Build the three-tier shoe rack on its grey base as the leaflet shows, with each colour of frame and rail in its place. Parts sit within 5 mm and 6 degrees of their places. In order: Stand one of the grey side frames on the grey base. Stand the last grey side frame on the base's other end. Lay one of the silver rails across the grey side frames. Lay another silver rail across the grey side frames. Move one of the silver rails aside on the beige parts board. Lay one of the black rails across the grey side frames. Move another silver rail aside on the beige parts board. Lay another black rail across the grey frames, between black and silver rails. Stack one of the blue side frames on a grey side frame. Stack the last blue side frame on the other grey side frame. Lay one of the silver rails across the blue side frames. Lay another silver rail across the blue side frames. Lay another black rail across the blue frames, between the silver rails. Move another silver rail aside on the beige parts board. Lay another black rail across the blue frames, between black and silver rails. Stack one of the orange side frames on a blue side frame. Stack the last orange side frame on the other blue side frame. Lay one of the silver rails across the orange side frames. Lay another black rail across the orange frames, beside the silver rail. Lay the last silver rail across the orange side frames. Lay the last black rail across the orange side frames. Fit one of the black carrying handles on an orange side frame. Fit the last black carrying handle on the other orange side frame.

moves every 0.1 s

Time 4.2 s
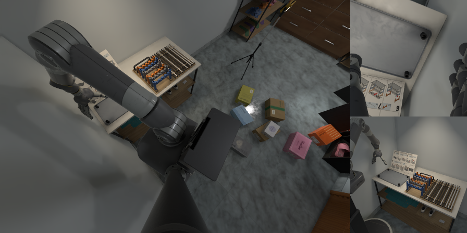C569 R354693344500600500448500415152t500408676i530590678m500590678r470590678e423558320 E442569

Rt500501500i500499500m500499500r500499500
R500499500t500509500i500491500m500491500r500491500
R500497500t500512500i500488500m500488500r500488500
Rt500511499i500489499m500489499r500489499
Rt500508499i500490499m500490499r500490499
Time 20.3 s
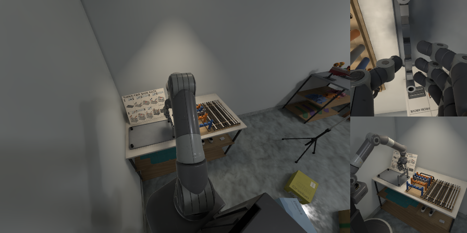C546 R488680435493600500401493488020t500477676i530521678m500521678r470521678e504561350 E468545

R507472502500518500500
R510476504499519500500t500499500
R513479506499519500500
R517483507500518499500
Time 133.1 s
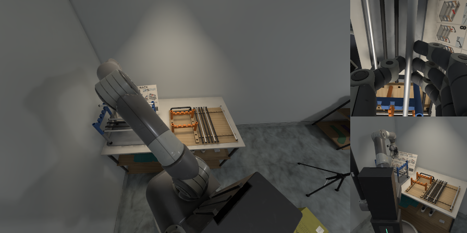C551 R408656407500600500494500600008t500484675i530515678m500515678r470515678e453559323 E465550

R500522501500501500500
R501519500
R500516500e495506500
R500510500e496504499
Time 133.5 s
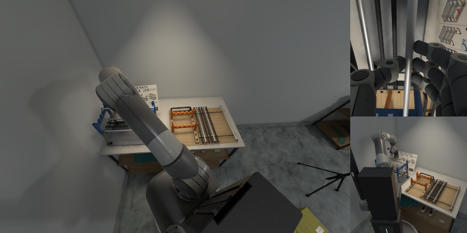C551 R408664407500600500495500600008t500484675i530515677m500515678r470515678e451562325 E465550

Re498501499
hold
hold
Rt500509497i500495498m500495498r500494498
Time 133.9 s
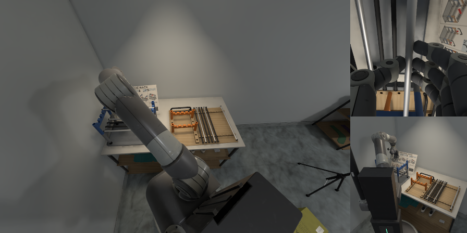C551 R408665407500600500495500600008t500484675i530515677m500515678r470515678e451563324 E465550

Rt500503499i500498499m500498499r500498499
Rt500499500i500501500m500501500r500501500
Rt500498500i500502500m500502500r500502500
Rt500497500i500504500m500504500r500504500
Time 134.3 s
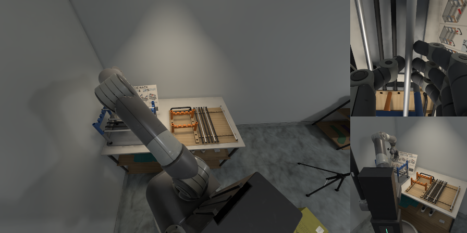C551 R408665407500600500495500600010t500482676i530516678m500516678r470516678e451563324 E465550

hold
Rt500498499i500502500m500502500
Rt500498499m500501500
R500498500t500498500i500501500m500501500
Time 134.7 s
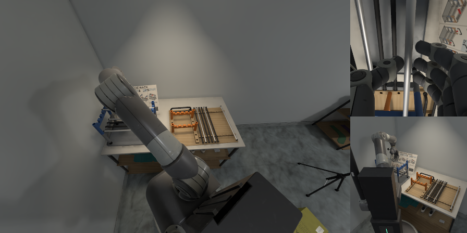C551 R408665407500600500495500600016t500480675i530519677m500519678r470519678e451563324 E465550

R500488500r500501500
R502477500
R507469499t500499500
R515467500500499500500i500501500
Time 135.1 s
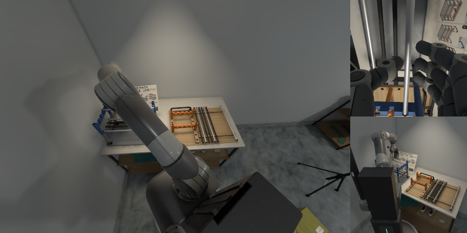C551 R409657407500600500495500600018t500479676i530520678m500520678r470520678e453559323 E465550

R531473502i500500501r500499500
R546482504499498500500
R554490504499498500500
R555495504
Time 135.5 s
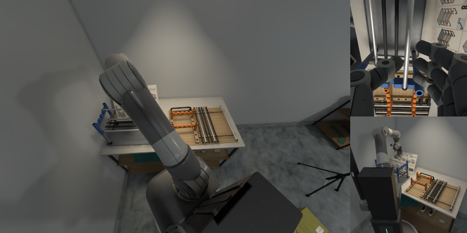C551 R427648408499600500492500600019t500478675i530520678m500520678r470519678e463549320 E465550

R555499503500498499500
R555502503500497499500
R554505504500496500500
R554507504500495500500
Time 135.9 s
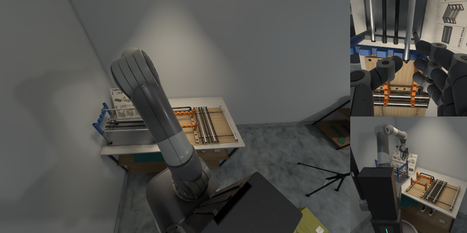C551 R451649410499600501488499599019t500478675i530520678m500520678r470519678e473543320 E465550

R554510503500494499500
R554511503500493499500e515496505
R553512504500491500500
R553514504500490500500
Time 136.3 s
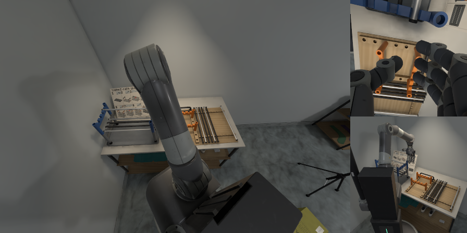C551 R475653412499600500476499597019t500478675i530520678m500520678r470519678e481541323 E465550

R553516503501490499500
R552517503501489499500
R551518503501489500500
R551519503501488500500
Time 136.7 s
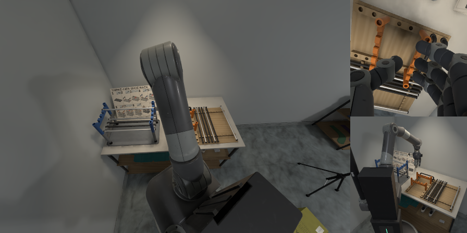C551 R498661413499600501461498592019t500478675i530520678m500520678r470519678e490541328 E465550

R551520503500487500500
R551520503501487500500
R551521504501487500500
R551521503501486500500
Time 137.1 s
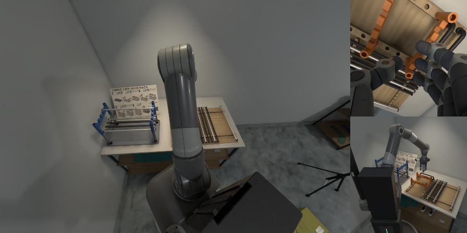C551 R518669414499600502445498583019t500478675i530520678m500520678r470519678e500544336 E465550

R551520503501486500500
R550520503501486500500
R550520503501486500500
R551520503501485500500e530516516
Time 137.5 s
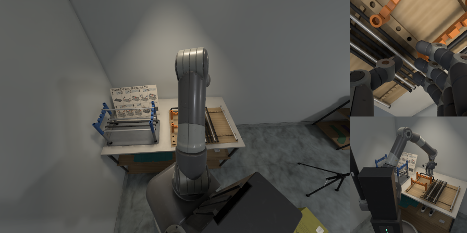C551 R543679416498600502426497567019t500478675i530520678m500520678r470519678e513550344 E465550

R551521503501485501500e532518515
R551520503501486501500
R552520503501486500500
R551519503501485500500
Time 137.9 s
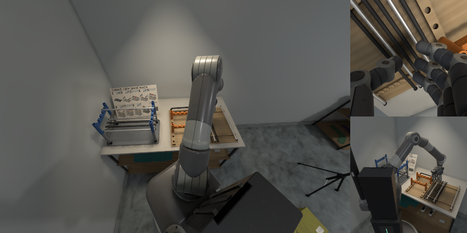C551 R563687418496600501414496551019t500478675i530520678m500520678r470519678e528558350 E465550

R551519503501485500500
R551519503501485500500
R552520503501485500500
R551519503501485501500
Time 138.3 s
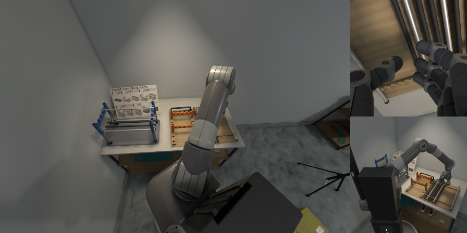C551 R588697419495600501404495527019t500478675i530520678m500520678r470519678e545570354 E465550

R551519503501485501500
R552518503501485500500
R550518503501486500500
R548517503501486500500
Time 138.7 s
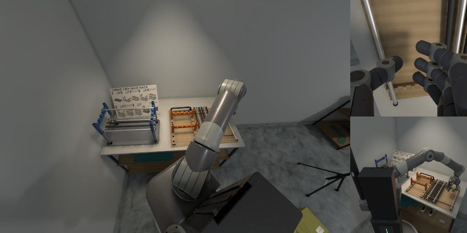C551 R608704421493600500400493507019t500478675i530520678m500520678r470519678e561587354 E465550

R539515502501488500500
R528510502501492500500
R514505502501496499500
hold
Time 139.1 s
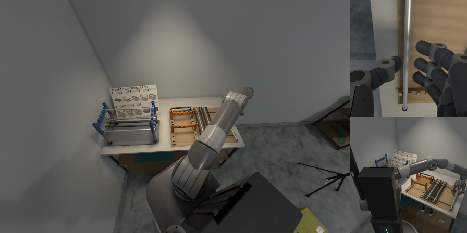C551 R624710422493600499401493491019t500478675i530520678m500520678r470519678e569602354 E465550

hold
hold
R500507500500500500500
R499515500
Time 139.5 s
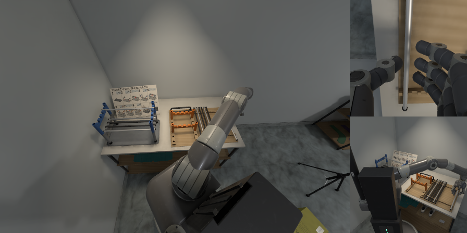C551 R624711422493600499401493491019t500478675i530520678m500520678r470519678e570602354 E465550

R499518500
R500516501
R500515500
R500514500t500503500i500495499m500497500r500496500
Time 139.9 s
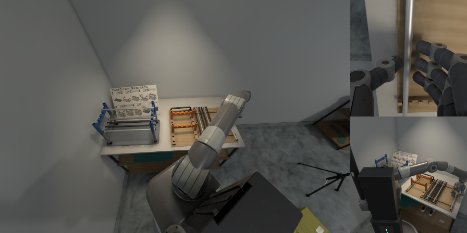C551 R623718422493600499401493491019t500478675i530520678m500520678r470519678e570608354 E465550

R500509500t500504500i500494499m500496500
R500504499r500495500
R500501499t500504500i500495500m500496500r500495500
Rt500501500i500499500m500496500r500495500
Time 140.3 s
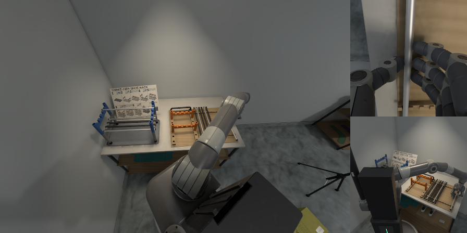C551 R623721422493600499401493491012t500481676i530515678m500516678r470515678e571609355 E465550

Rt500499500i500501500m500496500r500501500
Rm500496500r500501500
R500498500t500504499i500498500m500499500r500497499
R500489500t500510497i500495499m500497499r500494498
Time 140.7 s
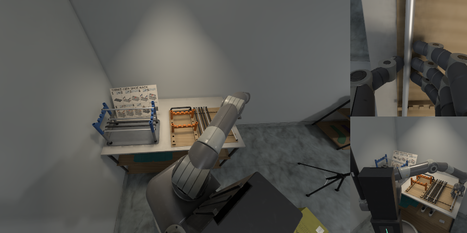C551 R623721422493600499401493491010t500481676i530515678m500514678r470514678e570609354 E465550

R500477500t500515494i500492497m500495497r500491497
R497466500t500514494i500492497m500493497
R490461498i500491497e488465501
R477461495t500513495i500492497r500492497e481453499
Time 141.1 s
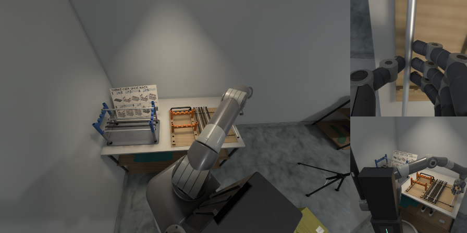C551 R620706421493600500401493491008t500483675i530514678m500514678r470513678e567597354 E465550

R465464493499501500500
R457469491499502500500
R454474491499502501500
R452477491499502501500
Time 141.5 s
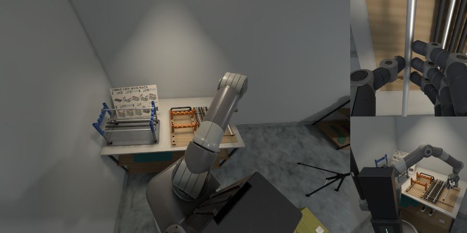C551 R604694418494600500400494493007t500483675i530514678m500514678r470513678e557575351 E465550

R452479490499502500500
R450481490499502500500
R450482490499502501500
R450483490499502501500
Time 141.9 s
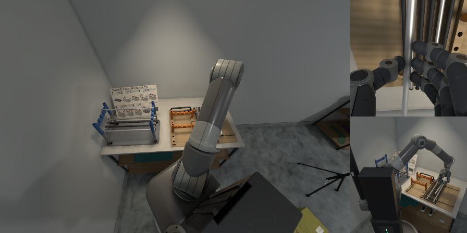C551 R580685413494600500400494497007t500483675i530514678m500514678r470513678e544559346 E465550

R451483490500502501500
R451483490500503500500
R450483490499503500500
R450484490499504501500e470481486
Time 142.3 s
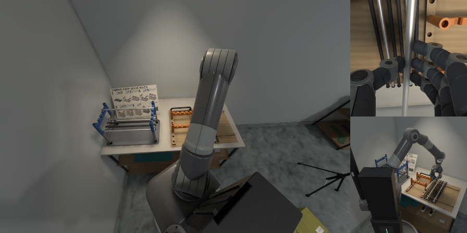C551 R561678409494600501400494500007t500483675i530514678m500514678r470513678e531548339 E465550

R451483490499505501500e471482484
R451483490499506500500
R451483490499506500500
R450483490499507500500
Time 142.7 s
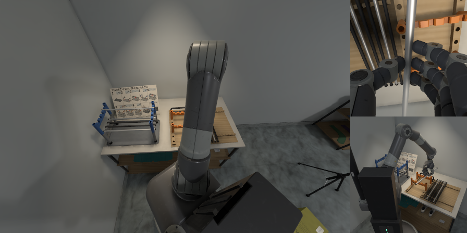C551 R537670404494600501401494510007t500483675i530514678m500514678r470513678e519540331 E465550

R450482490499509500500
R451482490499510500500
R451482490500510500500
R452482490500512500500
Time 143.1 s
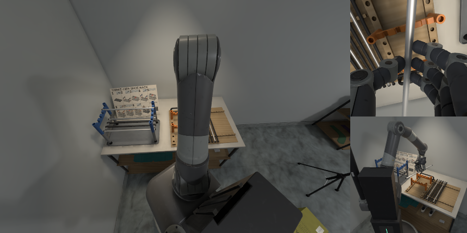C551 R515662399495600502404495526007t500483675i530514678m500514678r470513678e510534321 E465550

R451482490499513500500
R451482490499514500500
R451483490499516500500
R450484490499517500500
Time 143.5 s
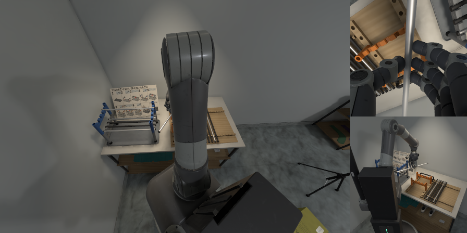C551 R496655395496600502411496545007t500483675i530514678m500514678r470513678e504530312 E465550

R450487490499517500500
R449490490499518500500
R449492490500518500500
R448493489499517500500
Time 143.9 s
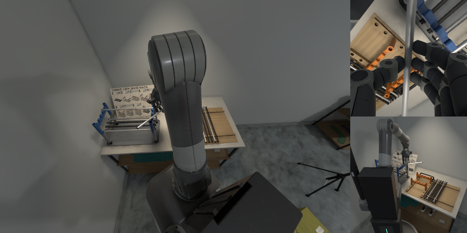C551 R471650390498600502428497570007t500483675i530514678m500514678r470513678e498529308 E465550

R448495489499517500500
R448497490499518500500
R448498490499518500500
R448499489499518500500
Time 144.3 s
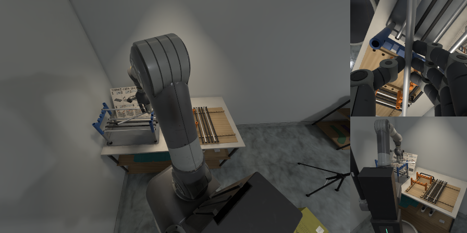C551 R448649385499600501450499586007t500483675i530514678m500514678r470513678e490531308 E465550

R448501489500518500500
R448502489500518500500
R449503489499518500500t500512496m500492497
R450504490499518501500
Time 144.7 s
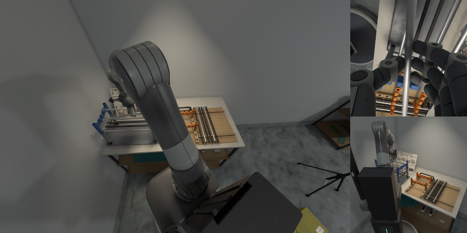C551 R425650380501600500476500597007t500483675i530514678m500514678r470513678e479535309 E465550

R453504491500517501500
R462503492500513501500
R472502494500509501500
R486501498500505501500
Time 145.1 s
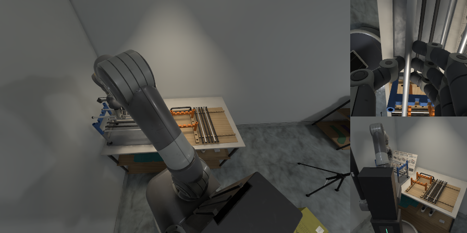C551 R410651377500600500494500600007t500483676i530514678m500513678r470513678e470540310 E465550

hold
hold
hold
R500510500
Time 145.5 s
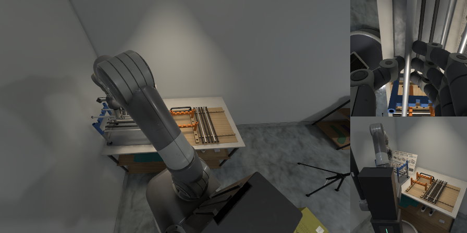C551 R409651377500600500494500600007t500483676i530514678m500513678r470513678e469540310 E465550

R500521500
R500524500
R500522500
R500519500
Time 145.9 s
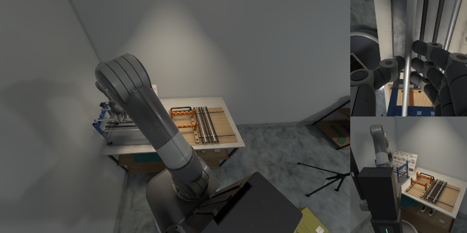C551 R409661377500600500494500600007t500483676i530514678m500513678r470513678e467543313 E465550

R500516500
R501510500
R501503500500500500500
hold
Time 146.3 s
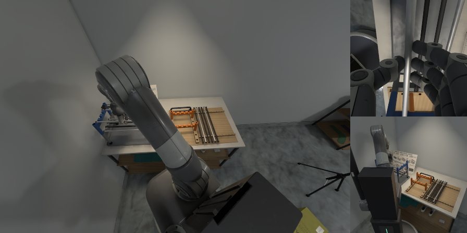C551 R409665377500600500494500600007t500483676i530513678m500513678r470513678e465544314 E465550

hold
R500500500t500509497i500494498m500494498r500494498
Rt500503499i500498499m500498499r500498499
Rt500499500i500501500m500501500r500501500
Rt500498500i500502500m500502500r500502500
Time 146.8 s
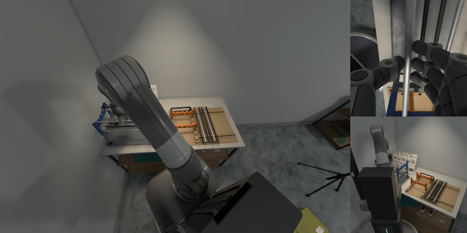C551 R409665377500600500494500600009t500482676i530514678m500514678r470514678e465544314 E465550

Rt500497500i500503500m500503500r500503500
Rt500496500i500504500m500504500r500504500
hold
Rt500498500i500503500m500503500r500504500
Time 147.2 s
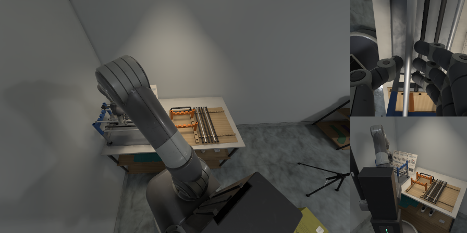C551 R409665377500600500494500600016t500478676i530518678m500518678r470518678e465544314 E465550

Ri500502500m500502500
hold
R500498500i500501500m500501500
R500489500
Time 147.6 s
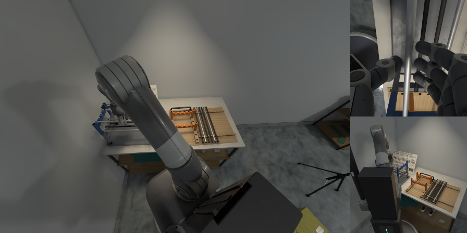C551 R409665377500600500494500600019t500478676i530520678m500520678r470520678e465544314 E465550

R501478500
R506469501
R514467503500499500500t500501500r500499500
R529474507500498500500t500504499i500499500m500498500r500498500
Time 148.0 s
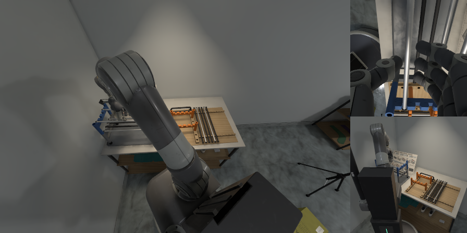C551 R412653378499600500494500600019t500478676i530520678m500520678r470520678e471540311 E465550

R543484510500497499500t500502500i500498500
R549493511500497499500t500504499r500498500
R550499512500497500500t500499500i500501500r500499500
R551504512501495500500t500500501i500499500
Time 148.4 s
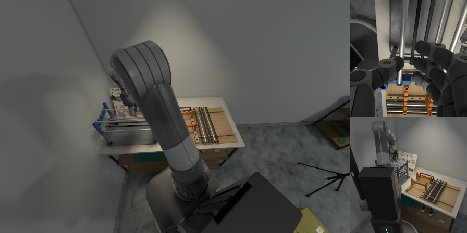C551 R432649382499600501489499599014t500480675i530518678m500518678r470518678e481534309 E465550

R551507512501493500500t500499500
R551509511502492500500i500499500
R550510511502491499500
R550512511502489500500
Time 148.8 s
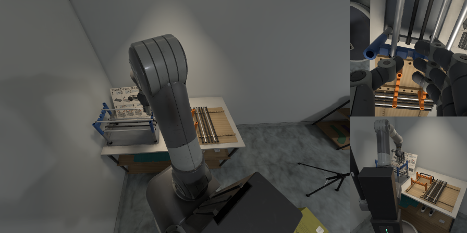C551 R455653388499600503477496597015t500480676i530518678m500518678r470518678e490532309 E465550

R549513511502488500500
R550514511503488500500
R549515511503488501500
R549515511503487501500
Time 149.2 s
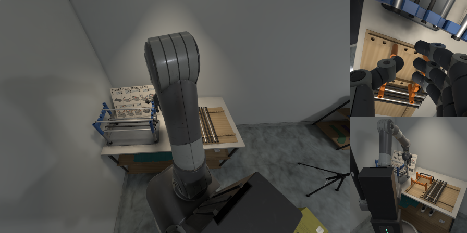C551 R477659393497600507459492591015t500480676i530518678m500518678r470518678e497531311 E465550

R549516511503486501500
R549517511503486501500
R550517511502486501500
R549517511503485501500
